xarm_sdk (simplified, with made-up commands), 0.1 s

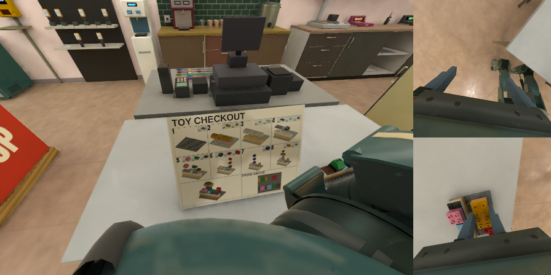R 57 -662 84, 0 0 -100, -98 20 0, 31. L 261 403 245, 0 0 -100, 0 -100 0, 110. Base. Head -29 45. Camera 100 -35 502, 63 -34 -70, -48 -88 0
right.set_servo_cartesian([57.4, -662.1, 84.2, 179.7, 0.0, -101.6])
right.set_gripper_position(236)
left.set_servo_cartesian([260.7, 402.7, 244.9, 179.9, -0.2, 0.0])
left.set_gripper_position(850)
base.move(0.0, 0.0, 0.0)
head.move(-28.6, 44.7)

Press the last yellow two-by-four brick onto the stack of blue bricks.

right.set_servo_cartesian([56.9, -663.0, 65.3, 179.6, 0.1, -101.7])
right.set_gripper_position(3)
left.set_servo_cartesian([261.3, 399.6, 246.7, 180.2, -0.1, 0.0])
base.move(0.1, 0.0, 0.0)
head.move(-28.5, 44.7)
